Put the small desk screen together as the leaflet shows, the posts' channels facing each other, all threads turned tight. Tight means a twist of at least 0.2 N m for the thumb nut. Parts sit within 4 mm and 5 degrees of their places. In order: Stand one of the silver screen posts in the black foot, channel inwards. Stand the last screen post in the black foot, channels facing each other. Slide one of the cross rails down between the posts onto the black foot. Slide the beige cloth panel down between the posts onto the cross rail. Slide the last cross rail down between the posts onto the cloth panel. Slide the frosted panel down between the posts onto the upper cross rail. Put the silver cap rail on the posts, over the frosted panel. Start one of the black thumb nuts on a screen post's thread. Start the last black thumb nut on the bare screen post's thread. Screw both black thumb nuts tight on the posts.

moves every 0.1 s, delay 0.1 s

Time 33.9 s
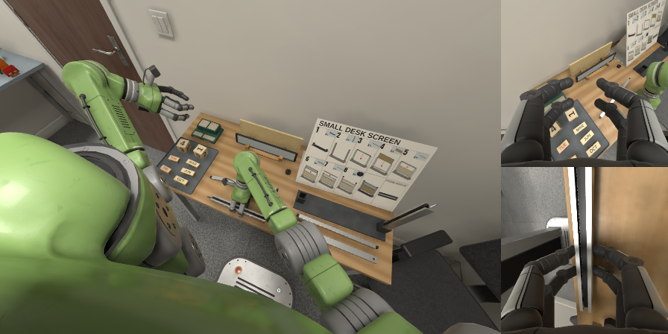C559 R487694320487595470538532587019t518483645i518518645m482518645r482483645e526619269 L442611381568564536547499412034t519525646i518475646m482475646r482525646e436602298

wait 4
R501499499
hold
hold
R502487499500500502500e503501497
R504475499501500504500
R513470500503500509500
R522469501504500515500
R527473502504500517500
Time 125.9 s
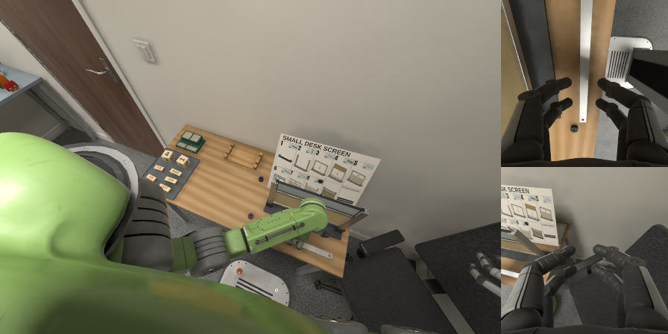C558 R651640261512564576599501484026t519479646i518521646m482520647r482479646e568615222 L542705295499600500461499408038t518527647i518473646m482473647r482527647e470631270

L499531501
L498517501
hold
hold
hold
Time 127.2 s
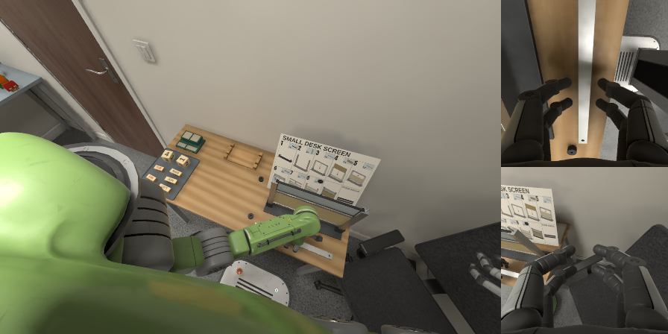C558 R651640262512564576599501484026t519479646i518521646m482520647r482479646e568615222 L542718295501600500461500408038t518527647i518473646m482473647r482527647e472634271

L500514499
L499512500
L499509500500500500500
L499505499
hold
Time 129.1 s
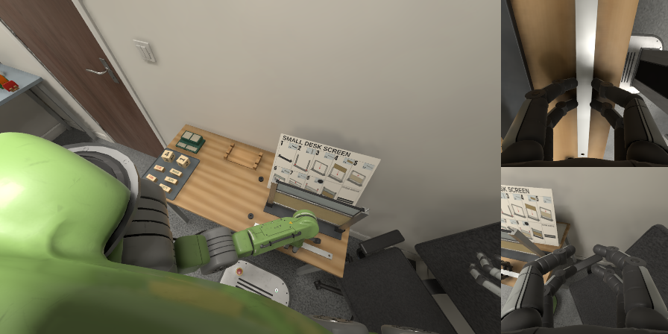C558 R651640262512564576599501484026t519479646i518521646m482520647r482479646e568615222 L542724295500600500461500408018t519516645i518483645m482483645r482516645e474635271

L500475500
L500462499
L499453499
L499449500
L499447500
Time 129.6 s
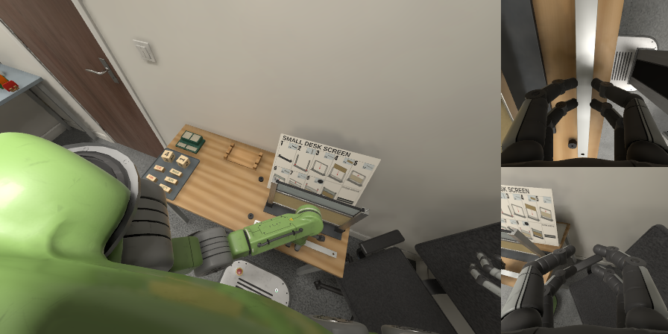C558 R651640261512564576599501484026t519479646i518521646m482520647r482479646e568615222 L542706295500600500461500408018t519516645i518483645m482483645r482516645e470630270

L500447501
L502448503500499501500
L504448507
L506448511
L509451517
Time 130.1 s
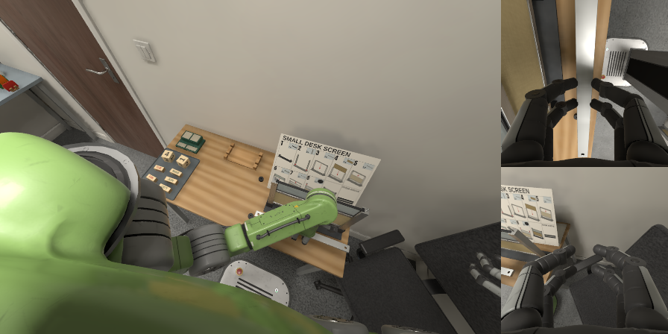C558 R651640261512564576599501484026t519479646i518521646m482520647r482479646e568615222 L544678297500600500462500408018t519516645i518483645m482483645r482516645e472620271

L512455522
L516460528e527481517
L519465533500499500500e530483520
L521470535
L519475533
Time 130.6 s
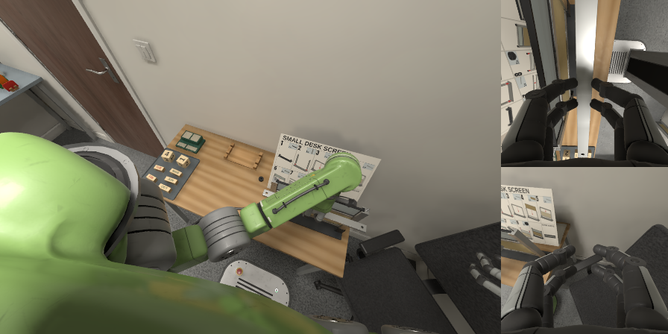C558 R651639261512564576599501484026t519479646i518521646m482520647r482479646e568615222 L554655313500600500462499407018t519516645i518483645m482483645r482516645e486609280

L514484525
L509492517
L503497508
hold
hold
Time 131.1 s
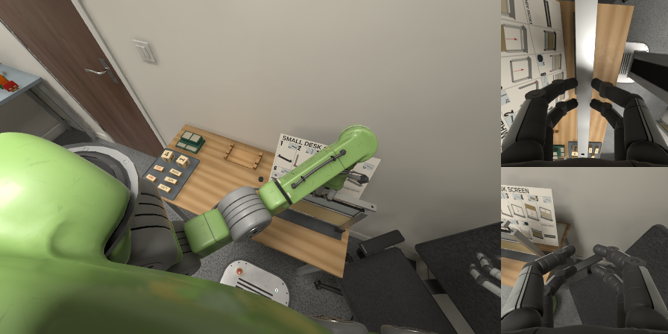C558 R650640261512564576599501484026t519479646i518521646m482520647r482479646e568615222 L559651321500600500462500407018t519516645i518483645m482483645r482516645e492605285

L499499499
hold
hold
hold
hold
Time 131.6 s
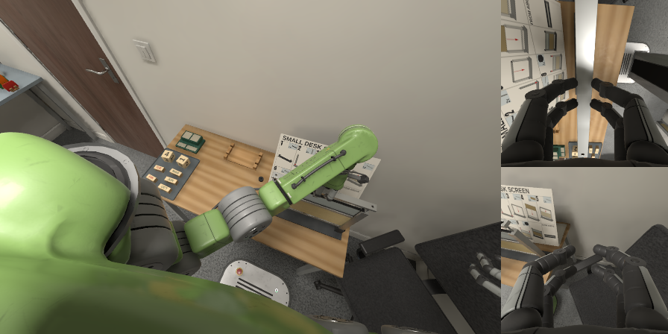C558 R650640261512564576599501484026t519479646i518521646m482520647r482479646e568615222 L559651321500600500462500407018t519516645i518483645m482483645r482516645e493605285

hold
Lt500479490i500530485m500530485r500470484
L498499499
L498499499
L498498499
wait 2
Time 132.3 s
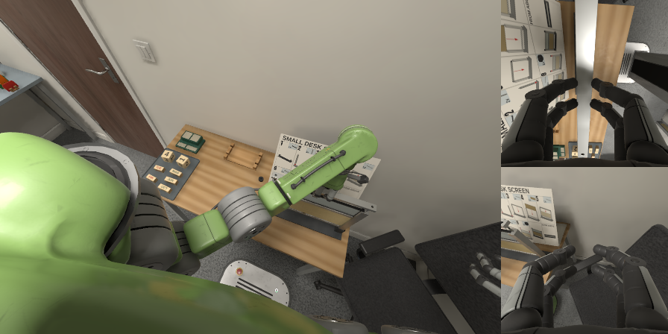C558 R650640261512564576599501484026t519479646i518521646m482520647r482479646e568615222 L559651321500600500462500407018t519516645i518483645m482483645r482516645e492605285

hold
L499501500500500499500
L499504500501501499500
L499505500
L499505499500500499500
L499504499
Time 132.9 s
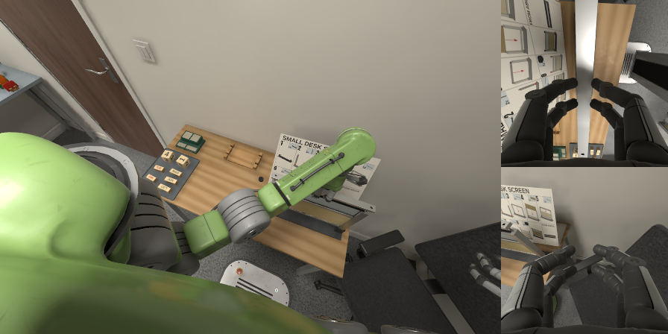C558 R650640261512564576599501484026t519479646i518521646m482520647r482479646e568615222 L559654321501600501462501408018t519516645i518483645m482483645r482516645e492607285

L498505500
L498506500
L498507499
L498507499
L499507499
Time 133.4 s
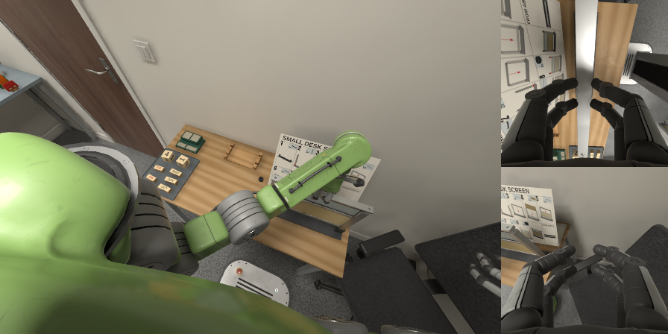C558 R650640261512564576599501484026t519479646i518521646m482520647r482479646e568615222 L559657321501600500462501408018t519516645i518483645m482483645r482516645e491609285

L499505499
L499503499
hold
hold
R498486500499498498500t500496500i500503500m500504500r500497500 Lt500484493i500524489m500524489r500476489
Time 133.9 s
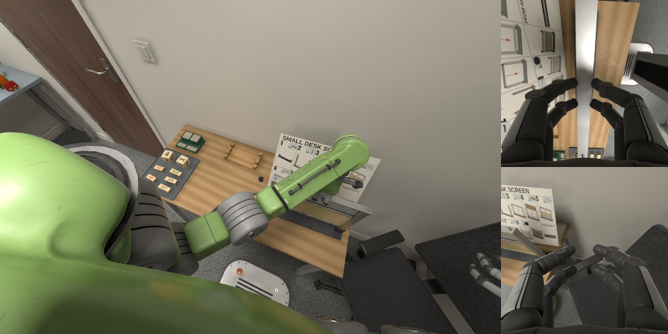C558 R650640261512564576599501484026t519479646i518521646m482520647r482479646e568615222 L559659321501600501462501408018t519516645i518483645m482483645r482516645e492610285

R498472500498497496500t500492500i500508500m500508500r500492500e506494500 L498500500t500494498i500509497m500509497r500491497
R498459500497495494500i500507500e512494500 Lt500501500i500499500m500499500r500501500e500501500
R498450500496493493500e517489500 Lt500501500i500499500m500499500r500501500
R498446501495491492500e520483500 Lt500502500i500499500m500499500r500501500
R497445503495490491500e522481501 L498499499t500502500i500498500m500499500r500502500
